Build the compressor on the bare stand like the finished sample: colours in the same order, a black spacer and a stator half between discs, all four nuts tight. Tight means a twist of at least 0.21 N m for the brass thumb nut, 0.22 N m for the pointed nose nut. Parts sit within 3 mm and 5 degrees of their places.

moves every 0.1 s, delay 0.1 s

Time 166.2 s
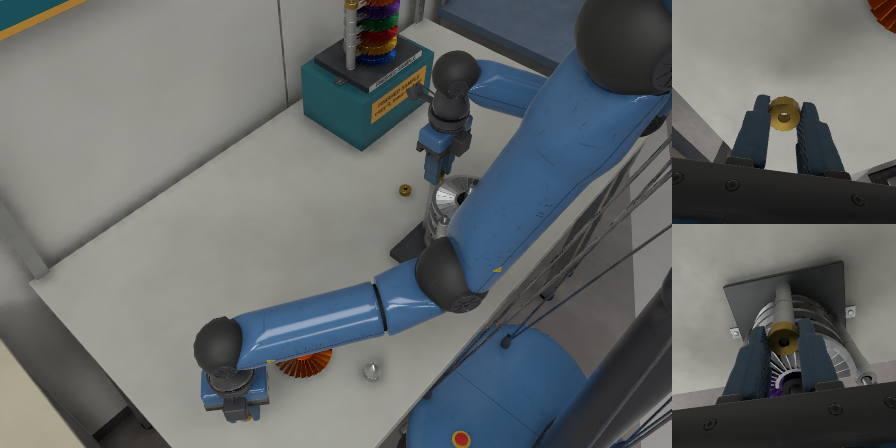C552 R547705443500600500582500558027e625663442 L461736339500600499599500512027e537659357

R500500500500558500500
R500500500500558500500
R500500500500557500500
R500500500500557501500
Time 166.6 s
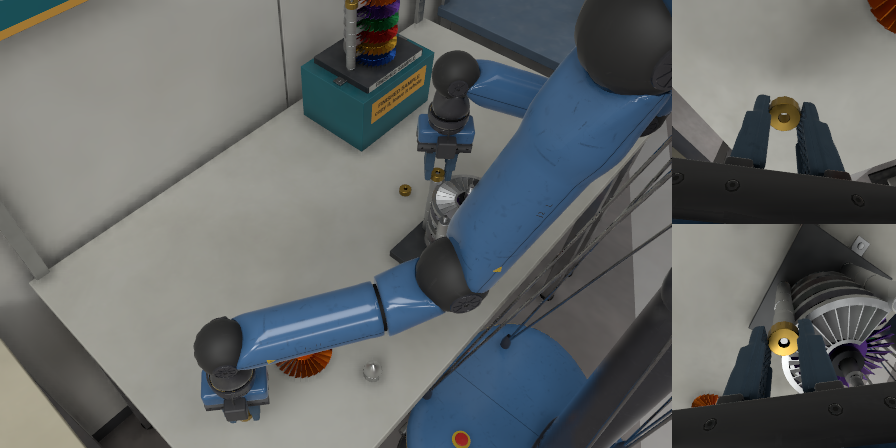C552 R547705443500600500596500473026e625663442 L461736339500600499599500512027e537659357

R499500500500558501500
R499500500500558500500
R499500500500558500500
R499500500500558500500
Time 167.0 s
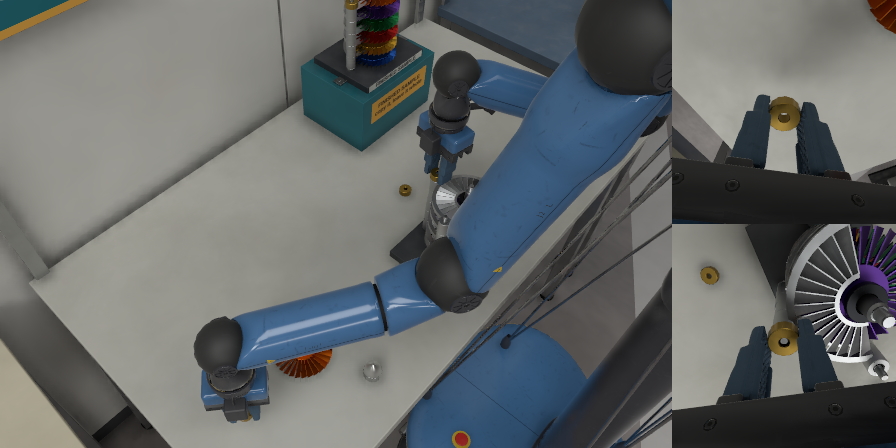C552 R547705443500600500539500408026e625663442 L461736339500600499599500512027e537659357

R499500500500558500500
R499500500500557500500
R499500500500557500500
R499500500501558500500
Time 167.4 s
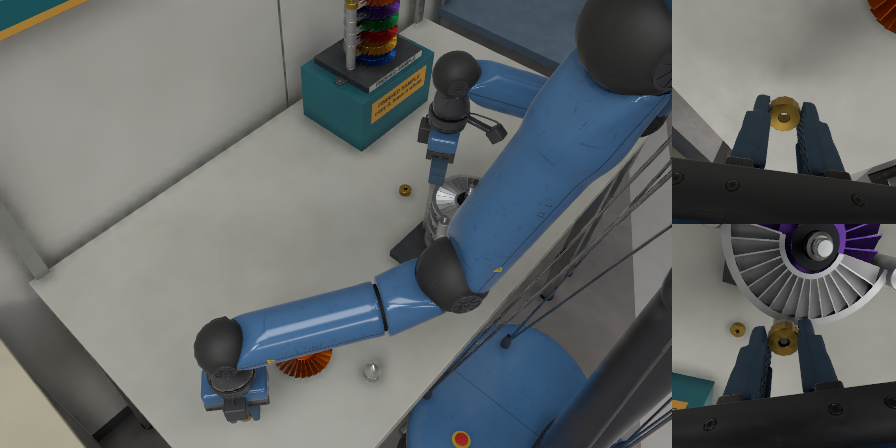C552 R547705443500600500453500412026e625663442 L461736339500600499599500512027e537659357

R499500500501558500500
R499500501500557500500
R499500501500557500500
R499500501501558500500
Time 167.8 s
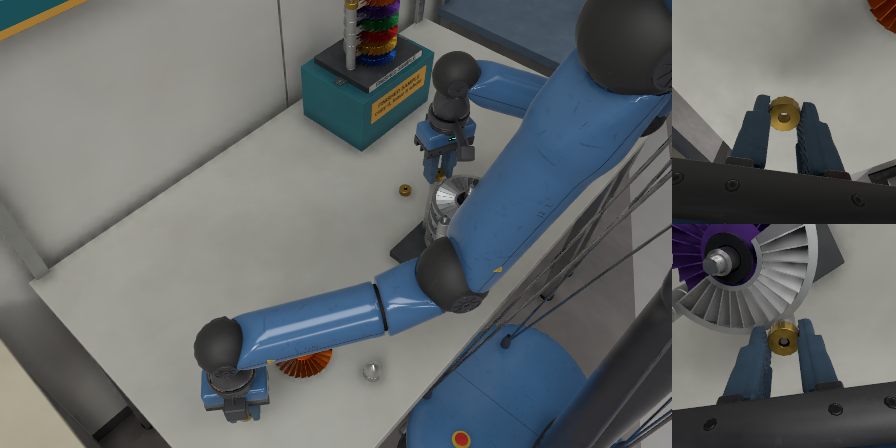C552 R547705443500600500402500481026e625663442 L461736339500600499599500512027e537659357

R500500501501558500500
R500500501500558500500
R500500500500558501500
R500500500501558500500
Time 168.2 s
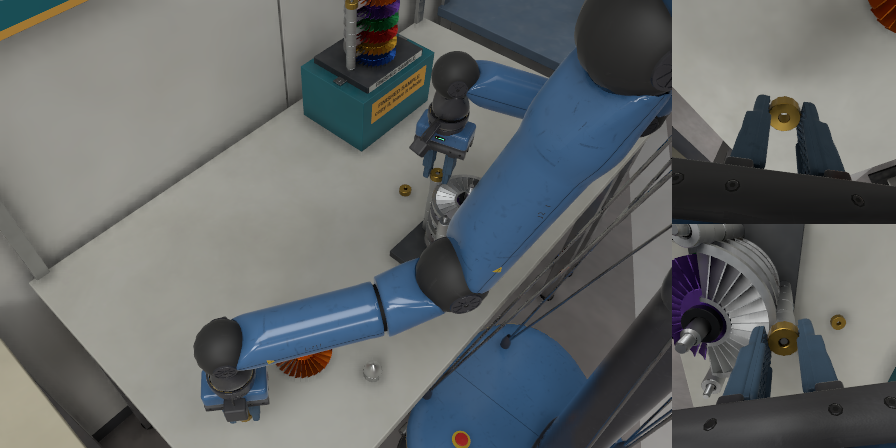C552 R547705443500600500424500565026e625663442 L461736339500600499599500512027e537659357

R500500500500553500514
R500500500500534500511
R500500500500514500500
hold
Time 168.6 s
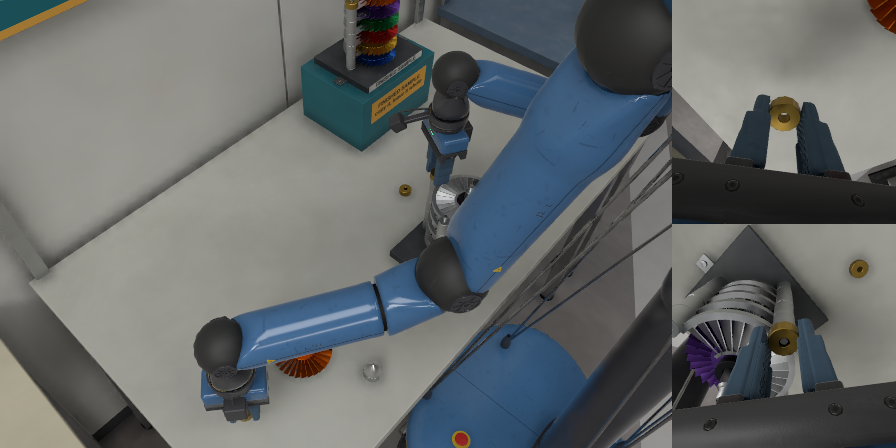C552 R547705443501600500478500597027e625663442 L461736339500600499599500512027e537659357

hold
hold
hold
hold
R500499500500476500500
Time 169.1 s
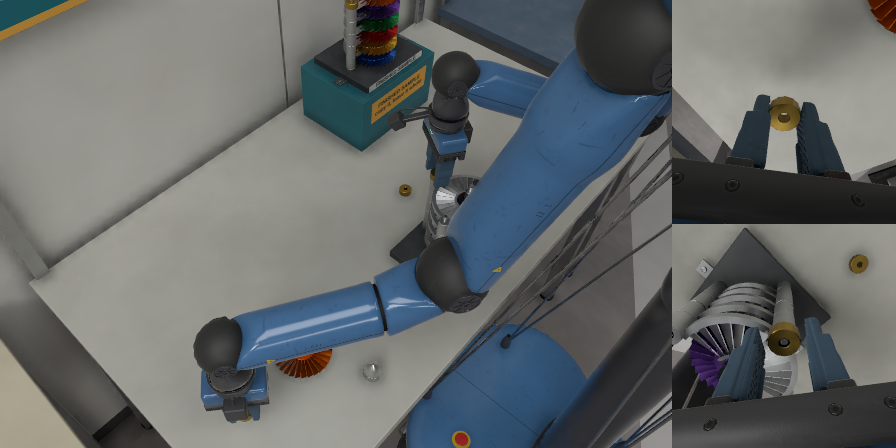C552 R547705443500600500479500598037e625663442 L461736339500600499599500512027e537659357

R500500500500451500500
R500500500500443500500
R500500500500442500500
R500499500500442500500
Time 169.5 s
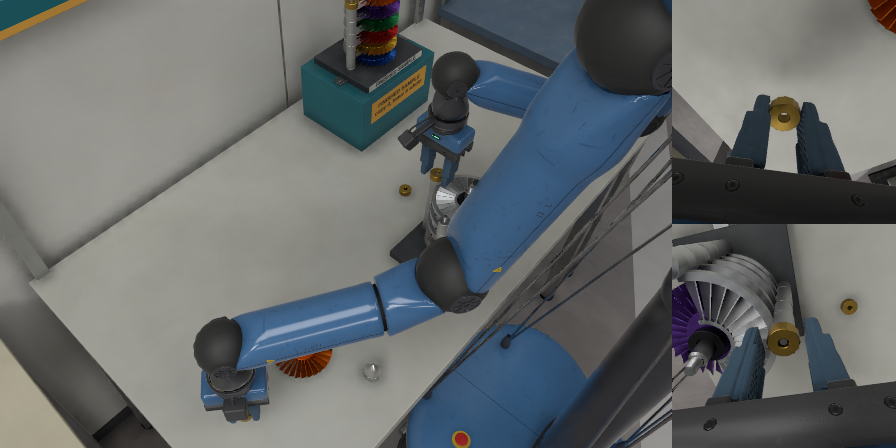C552 R547705443500600500414500551037e625663442 L461736339500600499599500512027e537659357

R501499500500443500500
R501500500500443500500
R500500500500442500500
R500500500500442500500
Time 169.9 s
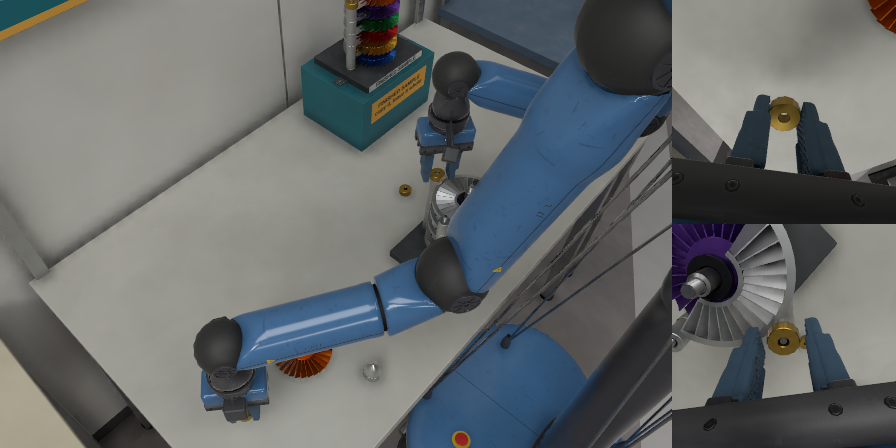C552 R547705443500600500406500465037e625663442 L461736339500600499599500512027e537659357

R500500500500443500500
R500500500500442500500
R500500500500442500500
R500500500500443500500
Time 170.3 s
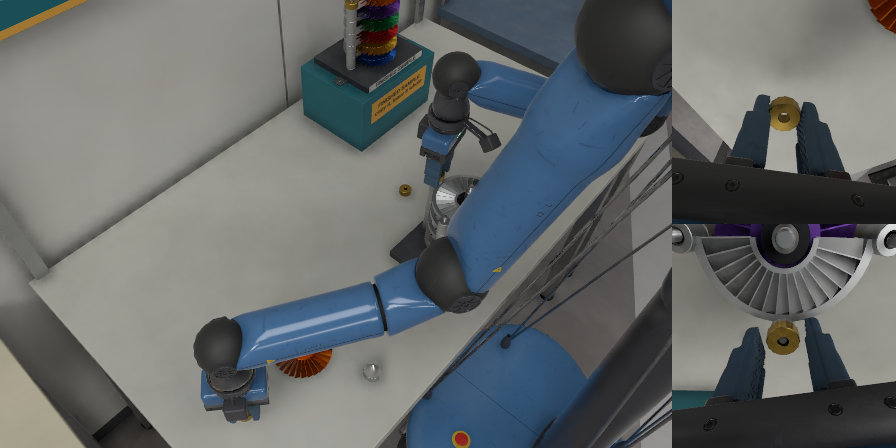C552 R547705443500600500468500405037e625663442 L461736339500600499599500512027e537659357

R501499500500443500500
R501499500500442500500
R500500500500442500500
R500500500500443500500
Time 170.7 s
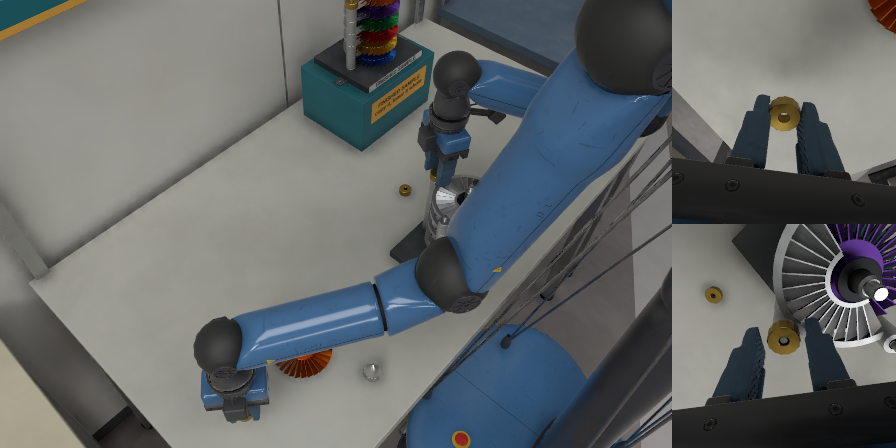C552 R547705443500600500554500416037e625663442 L461736339500600499599500512027e537659357

R500500500501443500500
R500500500501442500500
R500500500500442500500
R500499500500443500500
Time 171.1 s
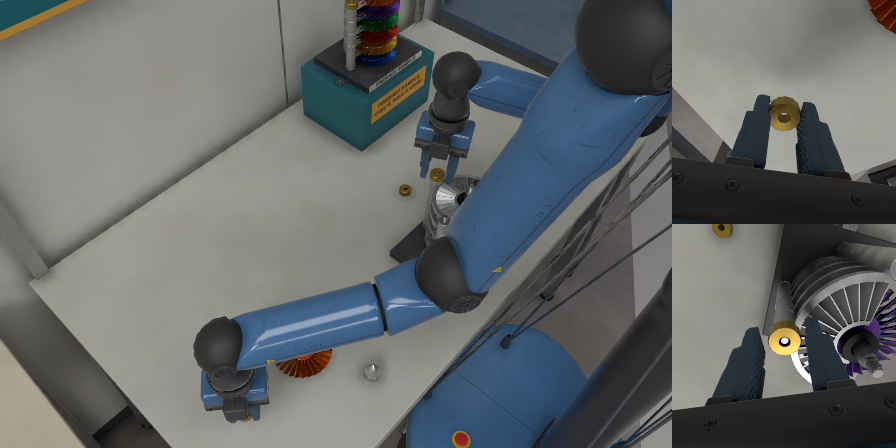C552 R547705443500600500599500489037e625663442 L461736339500600499599500512027e537659357

R501499500500443500500
R501500500500442500500
R500500500500446500462
R500500500500465500500
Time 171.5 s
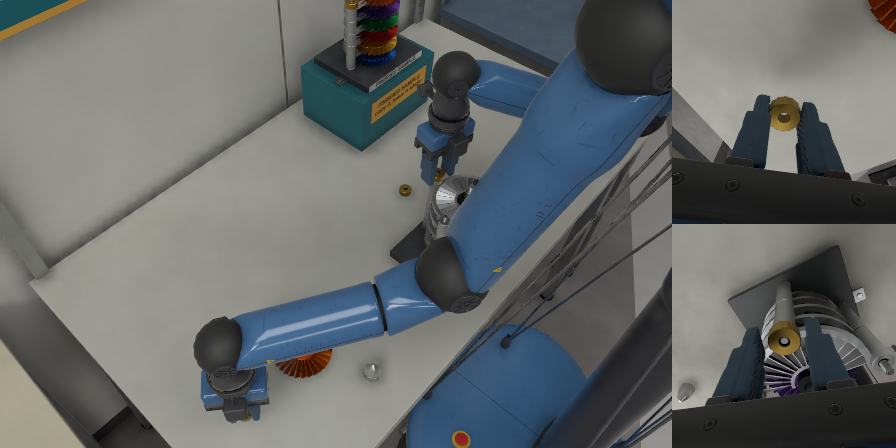C552 R547705443500600500573500569037e625663442 L461736339500600499599500512027e537659357

R500500500500490500500
R500500500500521500500
R500500500500546500500
R500500500500556500500
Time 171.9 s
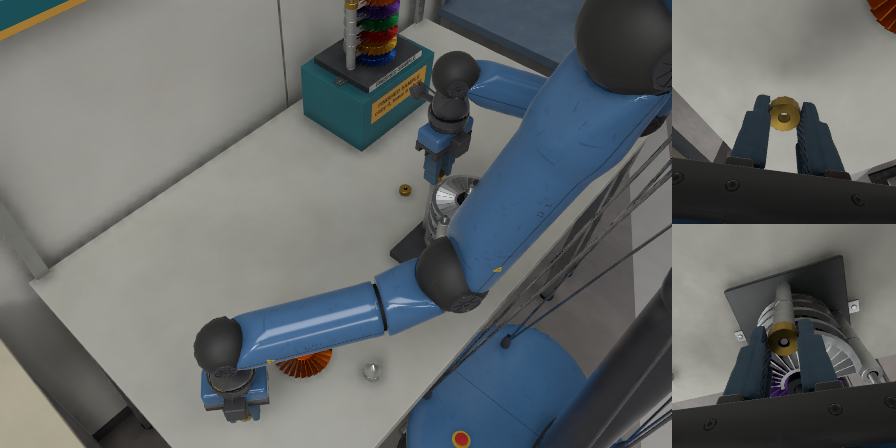C552 R547705443500600500587500549026e625663442 L461736339500600499599500512027e537659357

R500500500500558500500
R500500500500558500500
R500500500500558500500
R500500500500558500500
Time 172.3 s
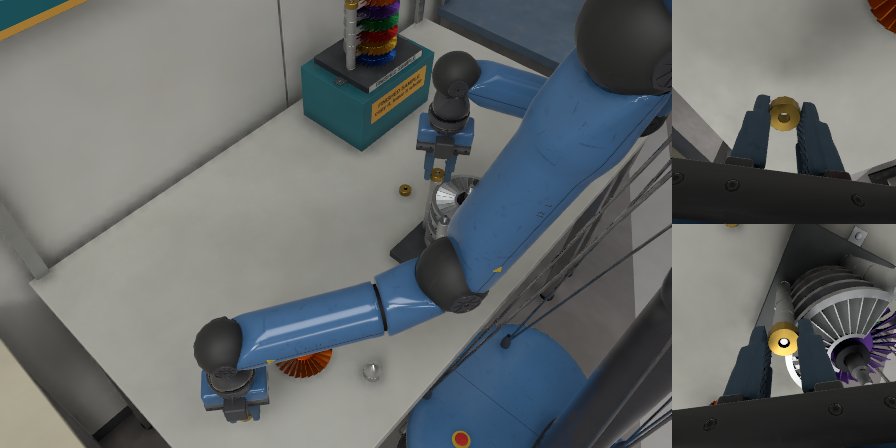C552 R547706443500600500593500463026e625663442 L461736339500600499599500512027e537659357

R499500500500558500500
R499500500500558500500
R499500500500557500500
R499500500500557500500
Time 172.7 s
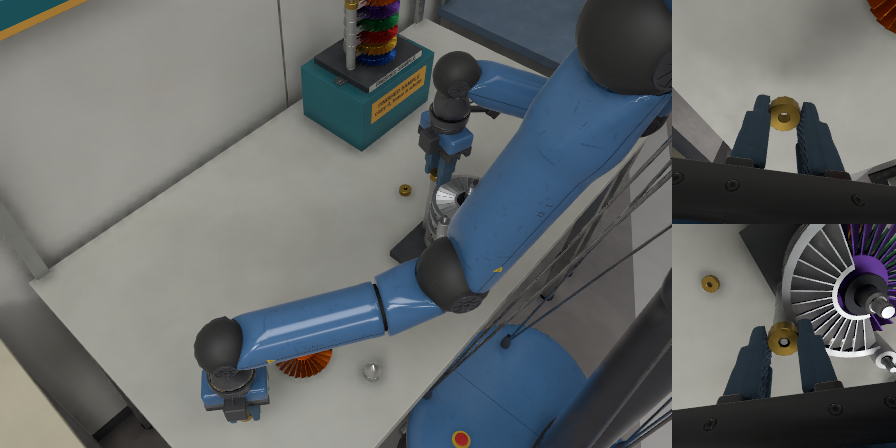C552 R547706443500600500529500404026e625663442 L461736339500600499599500512027e537659357

R499500500500558500500
R499500500500558500500
R499500500500557500500
R499500500500558500500
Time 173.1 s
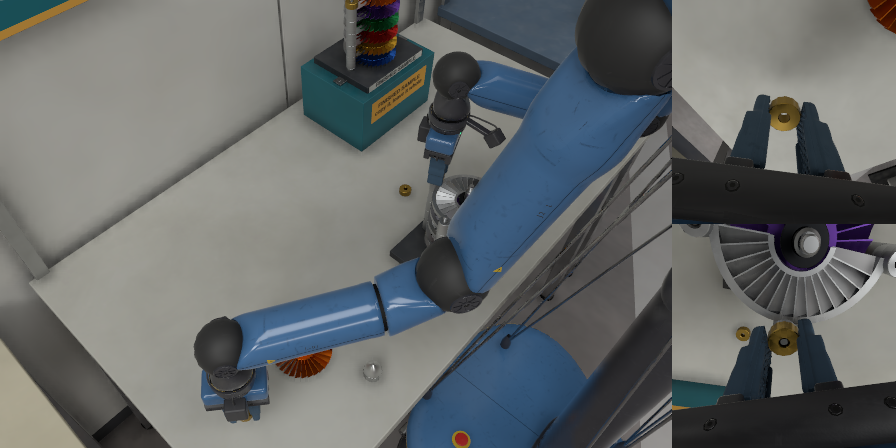C552 R547706443500600500444500417026e625663442 L461736339500600499599500512027e537659357

R499500500500558500500
R499500500500557500500
R499500500500557500500
R500500501500558500500
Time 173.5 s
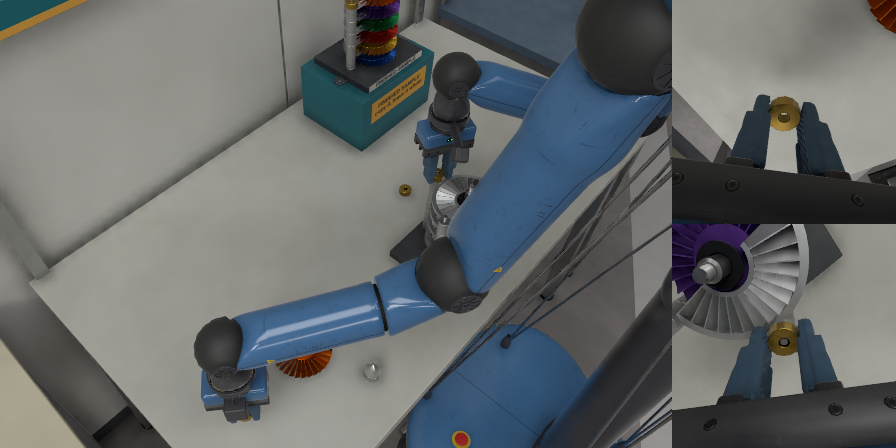C552 R547706443500600500400500492026e625663442 L461736339500600499599500512027e537659357

R500500501500558500500
R500500501500558500500
R500500500500558500500
R500500500500558500500
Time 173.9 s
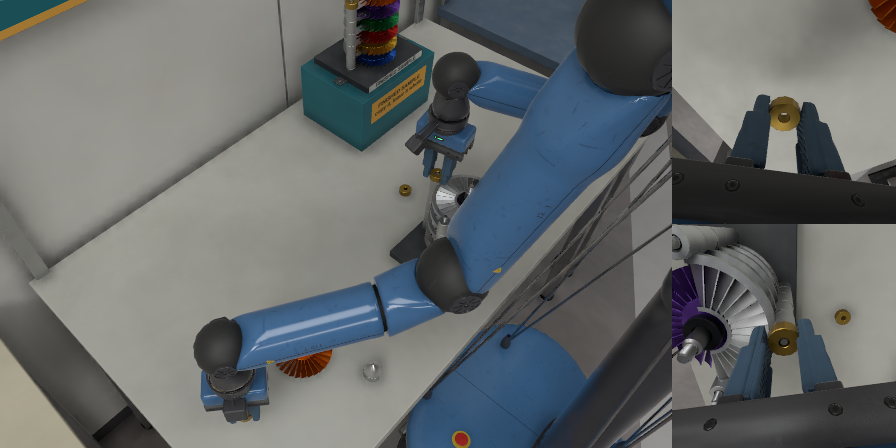C552 R547706443500600500431500573026e625663442 L461736339500600499599500512027e537659357

R500500500500554500514
R500500500500534500511
R500500500500509500500
R500500500500479500500
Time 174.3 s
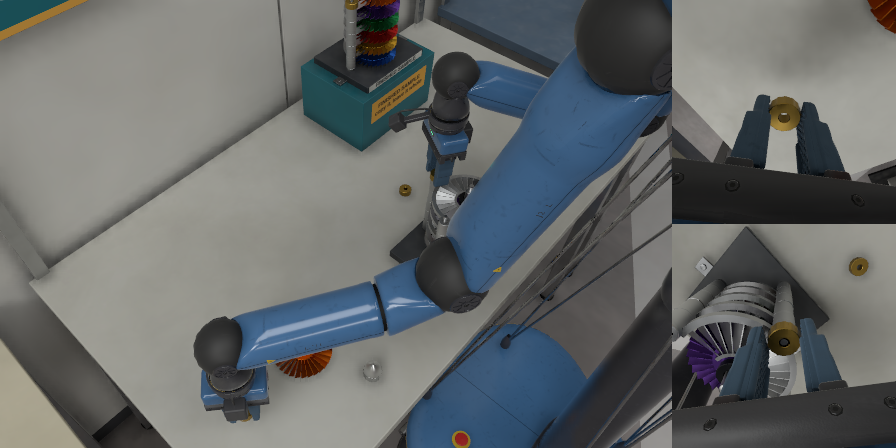C552 R547706443500600500476500597037e625663442 L461736339500600499599500512027e537659357

R500499500500454500500
R500499500500444500500
R500500500500443500500
R500500500500442500500
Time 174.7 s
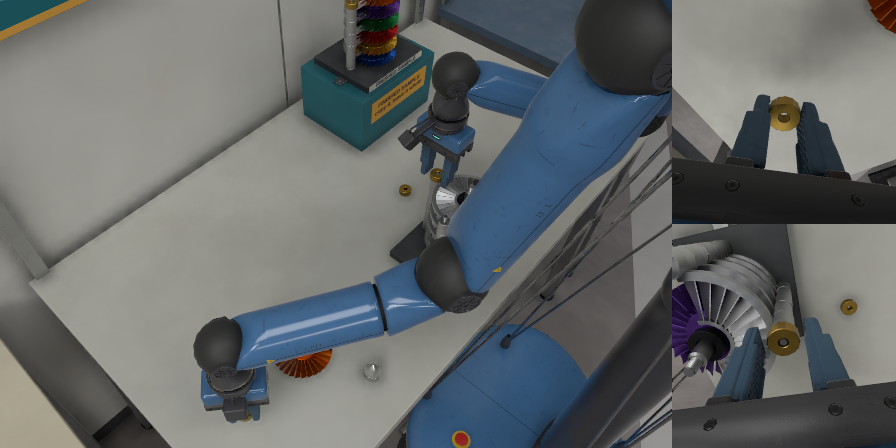C552 R547706443500600500414500552037e625663442 L461736339500600499599500512027e537659357

R501500500500442500500
R501500500500443500500
R500500500500443500500
R500499500500442500500
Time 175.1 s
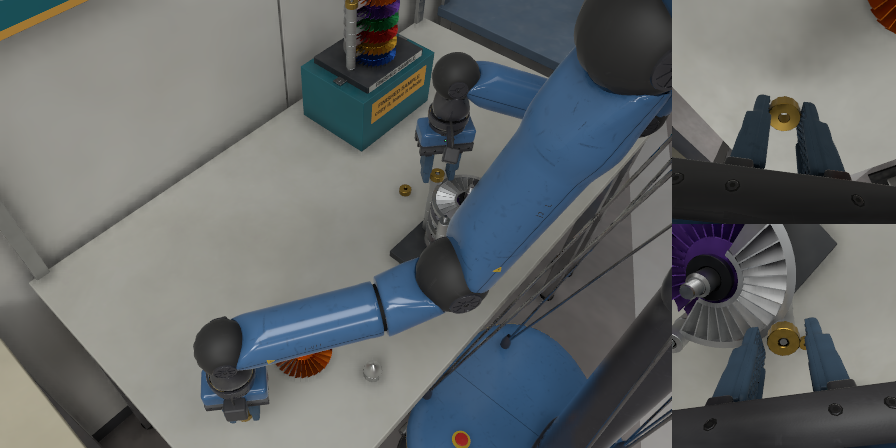C552 R547706443500600500406500466037e625663442 L461736339500600499599500512027e537659357

R500499500500442500500
R500500500500443500500
R500500500500443500500
R501500500500442500500
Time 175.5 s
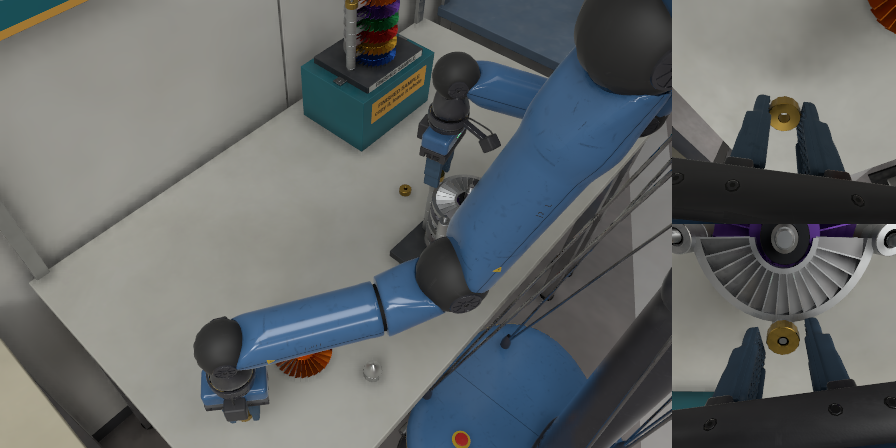C552 R547706443500600500468500405037e625663442 L461736339500600499599500512027e537659357

R501500500500442500500
R500500500500443500500
R500499500501443500500
R500499500501442500500
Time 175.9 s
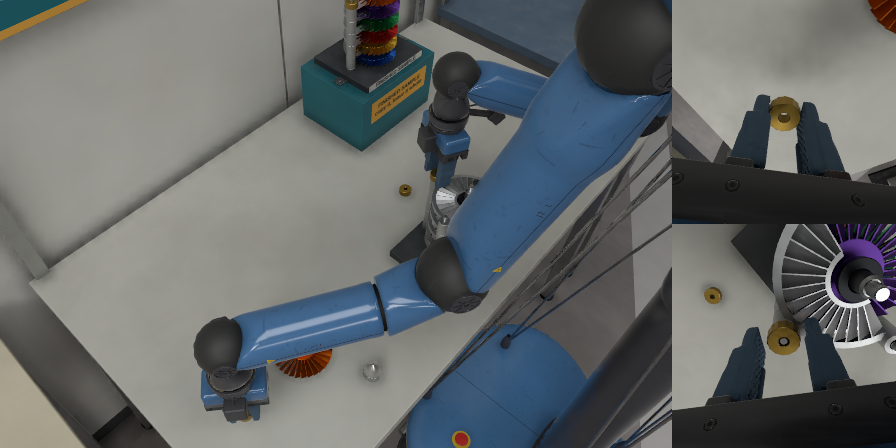C552 R547706443500600500554500416037e625663442 L461736339500600499599500512027e537659357

R500500500500442500500
R500500500500442500500
R500500500500443500500
R501500500500443500500
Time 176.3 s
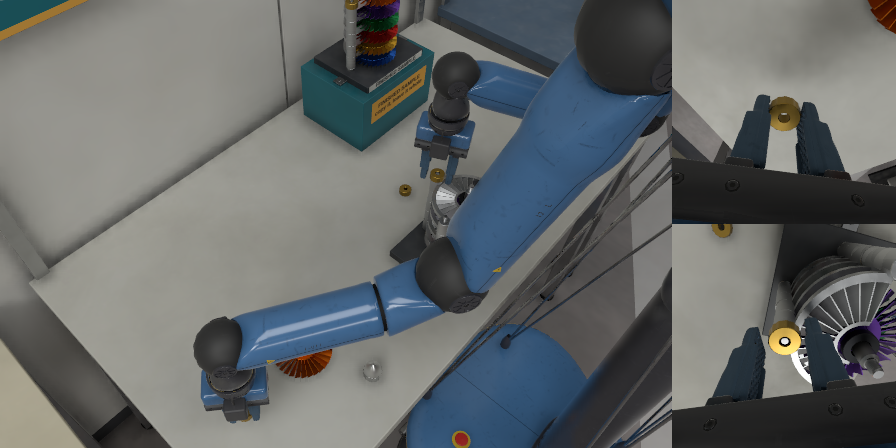C552 R547706443500600500599500489037e625663442 L461736339500600499599500512027e537659357

R501500500500442500500
R500499500500442500500
R500499500500446500463
R500500500500466500500
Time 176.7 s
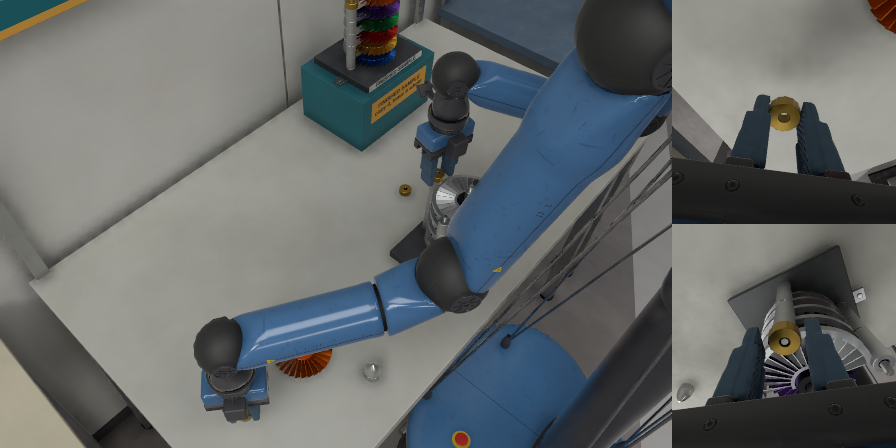C552 R547706443500600500572500569037e625663442 L461736339500600499599500512027e537659357

R500500500500487500500
R500500500500496500500
hold
hold
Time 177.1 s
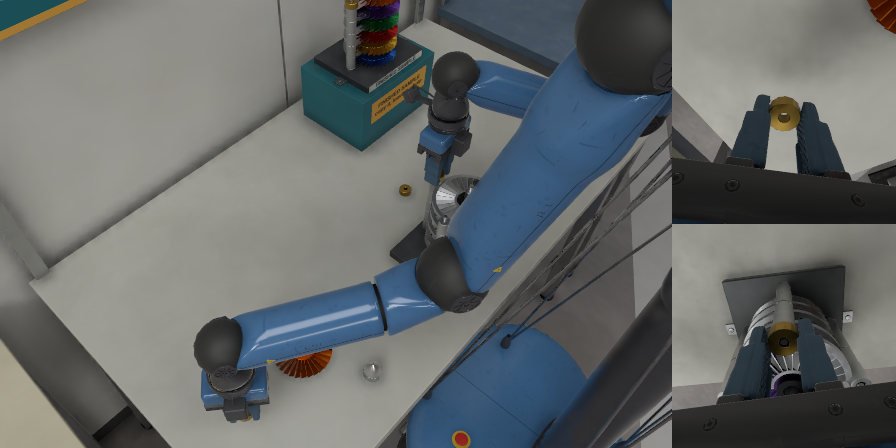C552 R547706443500600500563500577026e625663442 L461736339500600499599500512027e537659357

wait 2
R500500500500525500500
R500500500500550500500
R500500500500557500500
R500500500500557500500
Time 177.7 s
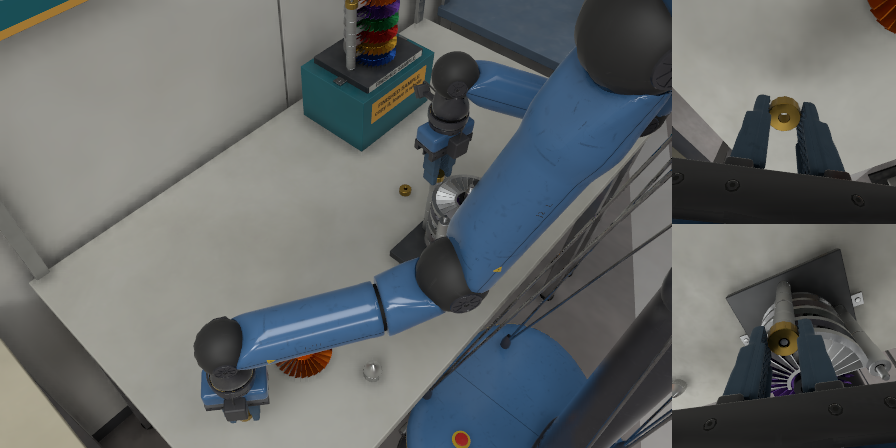C552 R547706443500600499592500539026e625663442 L461736339500600499599500512027e537659357

R500500500500558500500
R500500500500558500500
R499500500500557500500
R499500500500558500500
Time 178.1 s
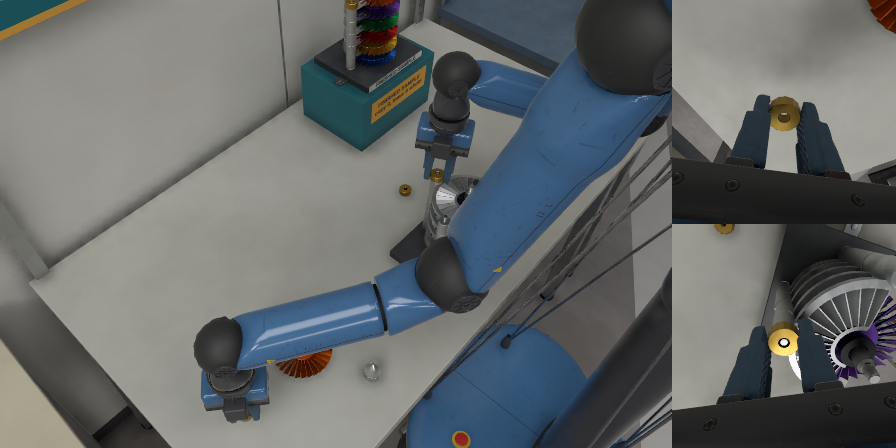C552 R547706443500600499588500452026e625663442 L461736339500600499599500512027e537659357

R499500500500558500500
R499500500500557500500
R499500500500558500500
R499500500500558500500
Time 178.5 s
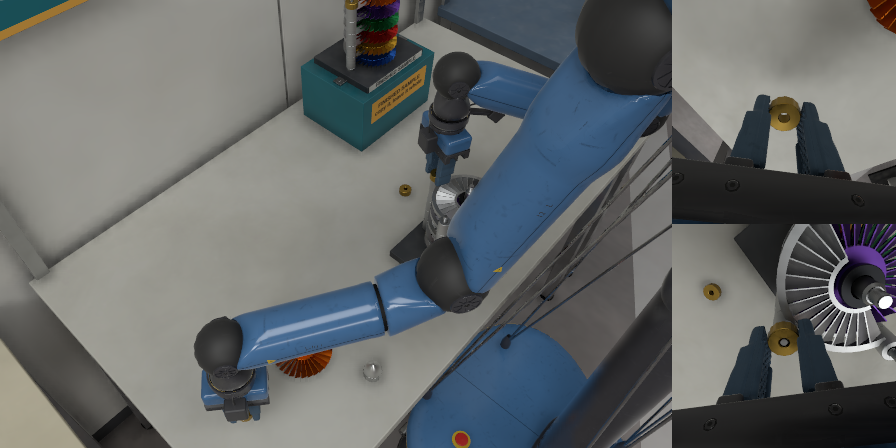C552 R547706443500600500518500402026e625663442 L461736339500600499599500512027e537659357

R499500500500557500500
R499500500500557500500
R499500500500558500500
R499500500500558500500
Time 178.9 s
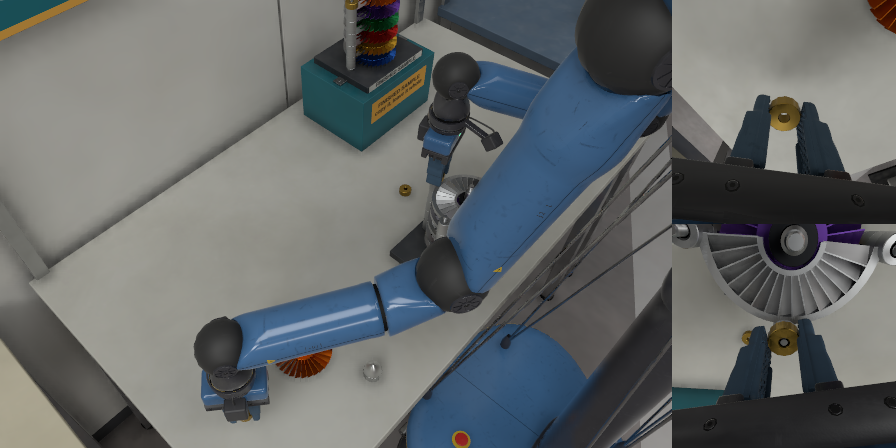C552 R547706443500600500435500424026e625663442 L461736339500600499599500512027e537659357

R499500500500558500500
R499500501501558500500
R500500501501557500500
R500500500500557500500
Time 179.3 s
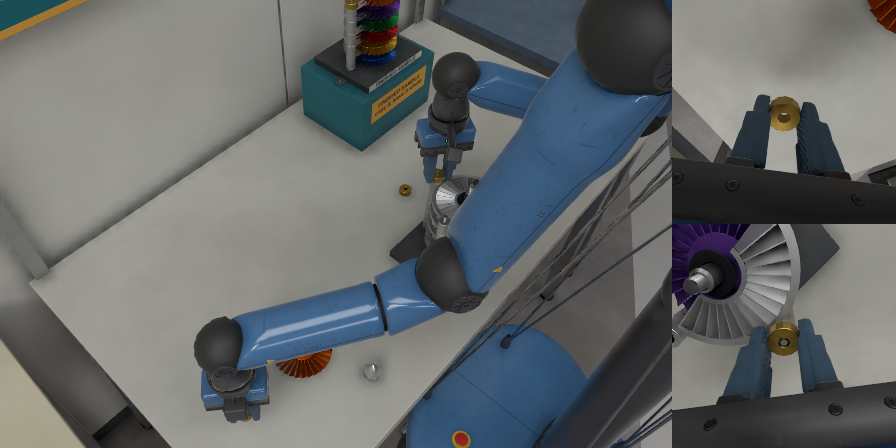C552 R547706443500600500400500503026e625663442 L461736339500600499599500512027e537659357

R500500500500558501500
R500500500500558501500
R500500500500558500500
R500500500500554500515
